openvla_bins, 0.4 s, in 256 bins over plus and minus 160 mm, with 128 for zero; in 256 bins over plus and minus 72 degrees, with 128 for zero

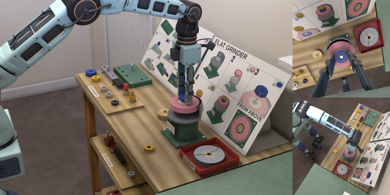R 132 -16 1370, 1 89 46, 36 43 -83, 43. Base. Camera 798, -2 -89 -46

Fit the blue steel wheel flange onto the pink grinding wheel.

128 135 132 128 128 128 59 128 128 128
